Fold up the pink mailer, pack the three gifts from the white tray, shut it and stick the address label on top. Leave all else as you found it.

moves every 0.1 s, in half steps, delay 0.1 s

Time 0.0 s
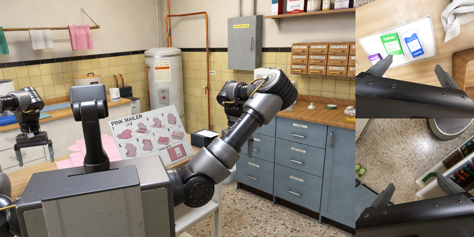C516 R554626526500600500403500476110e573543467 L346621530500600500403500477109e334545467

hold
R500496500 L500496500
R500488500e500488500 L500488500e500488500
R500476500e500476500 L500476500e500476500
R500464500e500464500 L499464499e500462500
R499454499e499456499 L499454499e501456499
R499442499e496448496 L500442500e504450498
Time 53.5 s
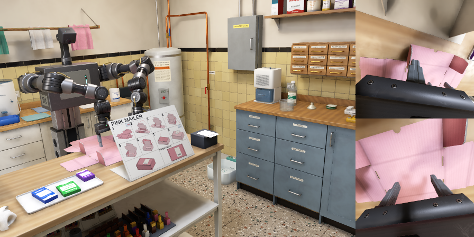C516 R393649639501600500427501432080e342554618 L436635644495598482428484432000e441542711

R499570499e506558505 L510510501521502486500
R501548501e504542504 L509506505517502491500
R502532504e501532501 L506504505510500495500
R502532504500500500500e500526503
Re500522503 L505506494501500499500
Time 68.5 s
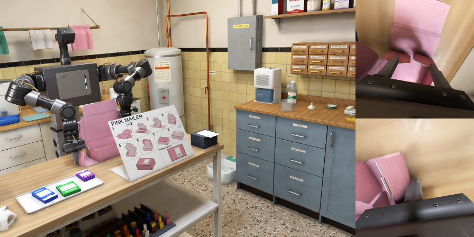C516 R356658609502600497426499433000e306557594 L419641664501600499567498426080e444548714

R513476504515500484500
R517468508524500476500
R523464513532500467500
R529460518540500458500
R537458525546498450500 L501534499501500501506
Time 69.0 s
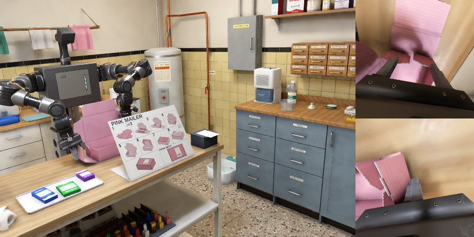C516 R358650611523596516428528436000e288557589 L418641664500600499567500426084e444547714

R543458531548498447500
R541462529544500451500e419546497
R537464525538500459500e442538501
R535464521530500467500
R532468518523500475500
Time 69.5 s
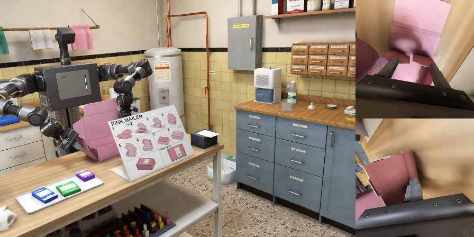C516 R365641618553573544446569451000e272564588 L419641664501600498567498426079e444548714

R522480512513500485500
hold
hold
hold
R506502497 L496528499506502505505
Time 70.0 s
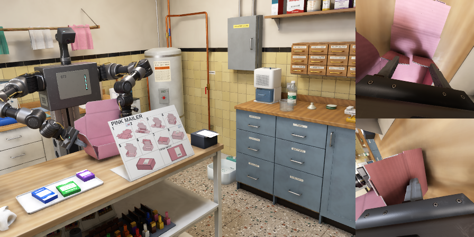C516 R368638620559564549452576457000e269568588 L419641664501600499567499426079e444547714

L494524500509502508500
hold
hold
hold
hold
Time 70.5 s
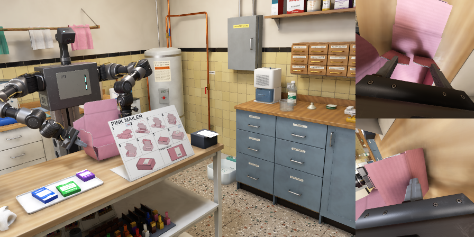C516 R368637620559564549453577457000e269568588 L419641664499600500567501426083e444547713

hold
R503504497501500501540
R503504497501500501540
R503504497500500500540
R504502496500500500540
R506502497500500500528
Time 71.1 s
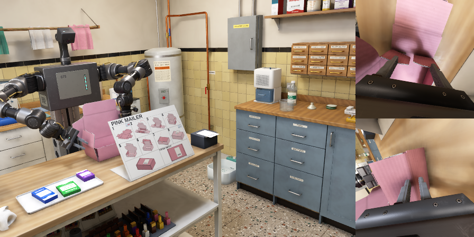C516 R368638620559564549452577457029e269568588 L418641664499600500567501426083e444547713

R506502497
hold
L503526503507500504500
R510504504
R523504516
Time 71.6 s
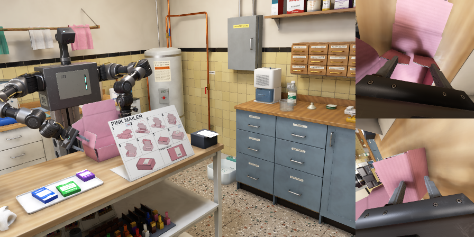C516 R368637620559564549453577457049e269568588 L418641664499600500567501426083e444547713

R535504527500500503500
R540506531497500506500
R532512527490498517500
R519516520479494532500
R508522518474490549500
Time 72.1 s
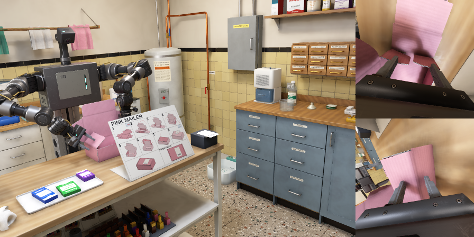C516 R374639627551573545446568451050e281565589 L418641664499600500567501426083e444547713

R498528520475484564500e647430523
R488534525482482573500e666434543
R480536528491480581500
R476540527497484584500
R480544522497488581500
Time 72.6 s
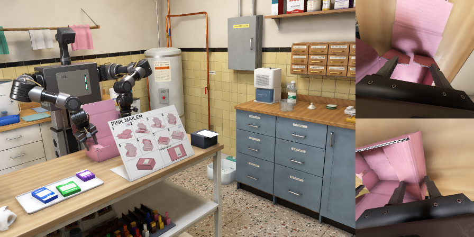C516 R372645633501592539428528436050e311554596 L418641664499600500567501426083e444548713

R485538508495494563500
R480528490496498534500
R478518480
R484510482
hold
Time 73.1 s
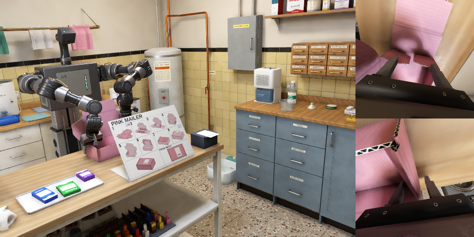C516 R367651633469588536426501433051e336556612 L418641664498600500567501425083e444548713

hold
hold
hold
R500504494499500501460
R500504492499500501460
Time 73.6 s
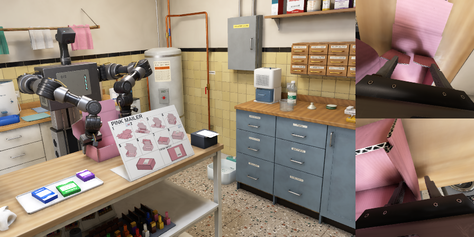C516 R367651633469588536426501433050e335556611 L418641664498600500567501426083e444548713

R500502492500500503460
R497502492500500503471
hold
hold
hold
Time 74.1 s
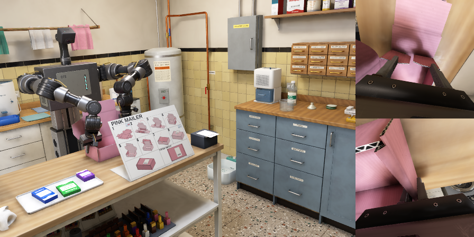C516 R366651633468588536426501433012e335556611 L418641664499600500567501426083e444548713

hold
hold
hold
R500506497
R500512497
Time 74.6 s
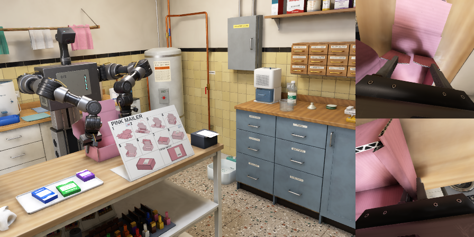C516 R366651633468588536426500433010e335556611 L418641664499600500567501426083e444547713

R501518496
R501520496
R501528496
R501532496
R501534496
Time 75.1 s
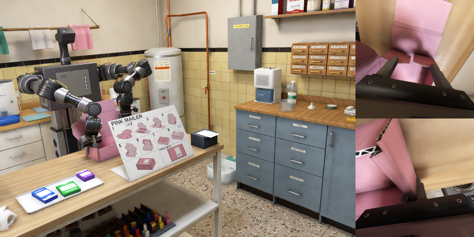C516 R366653632468588536426500433010e336558612 L418641664499600500567501426083e444548713

R501530496
R503532497
R501532499
R501534499
R500536500
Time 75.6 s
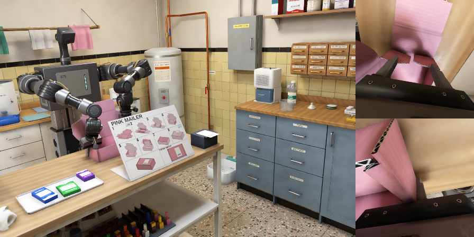C516 R366656632469589534426500433009e337559612 L418641664498600500567501426083e444548713

R500536500
hold
hold
hold
R499522501 L512496511506510503460
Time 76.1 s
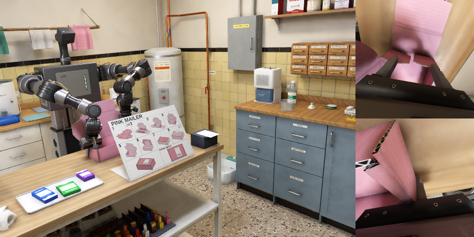C516 R367657632470590533426500433009e336560612 L418641664498600500567501426084e444548713

R501512501 L522470520506524503460
R501510501507500507500 L534466528504550501460
L540478531501572499460e516458533
L540496536500584497460
L543504536499586499460
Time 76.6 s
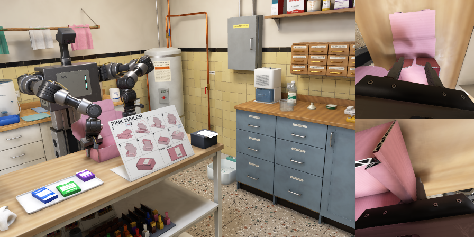C516 R367656631471590533426500433009e335559611 L425636671500600502528502404039e447540720

L543508533499586499460
L543510533499586499500
L541508535499586499500
L543510536499586499500e518486540
L549518542497586497500
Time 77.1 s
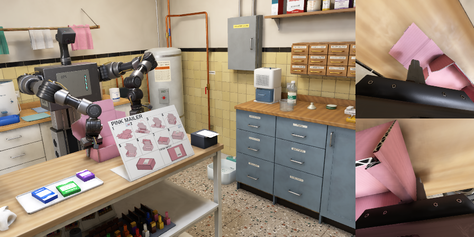C516 R367656631471590533426500433009e335559611 L435637680502600500457500410000e452537730

L557530547497580497500
L565552554499552499500e534542563
L565574556500524500500e533562559
L547586540e525574541
L524584519e514576518
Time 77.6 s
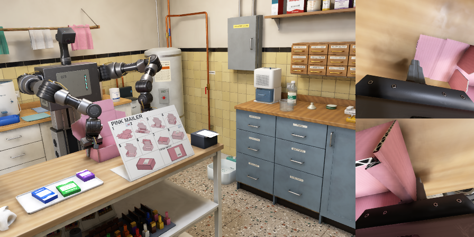C516 R367656631470590533426500433009e335559611 L448649691502600498426500433000e458543741

L503564500e506562503
L494540492e500534492
L490520488
L491508486
L491508486
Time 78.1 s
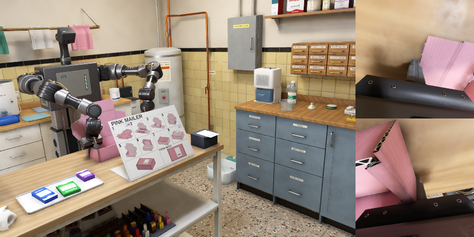C516 R367656631470590533426500433009e336559612 L449659692503600498426501433000e459555742

hold
L494504489
L495500490
L495492490
L494484489497500503500
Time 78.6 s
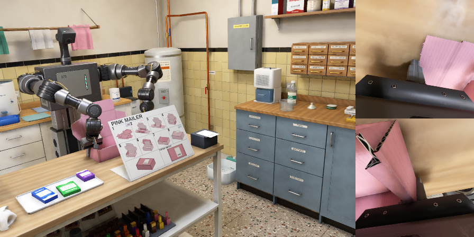C516 R367656631470590533426500433009e335559611 L449659692503600499426501433000e459555741

L492474488493500507500
L489470485488500513500
L485466481483500519500
L480464477478500524500
L473464470477500525500
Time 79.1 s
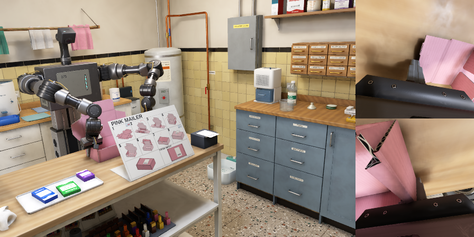C516 R367656631470590533426500433009e335559612 L447652691495599491426490433000e460552747

L467466465477502525500
L461474459477502525500
L457484455477500525500
L460496461481498521500
L464504465487500515500
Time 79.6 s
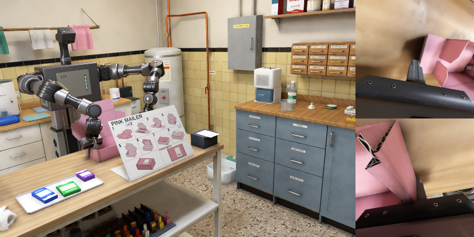C516 R367656631470590533426500433009e336559612 L439646683476593474431464437000e462554756

L476520476495500506500
L485534484503500497500
L495544493512500487500
Re510514509 L501548499519500479500e485498433
L503546500524500473500e482494419
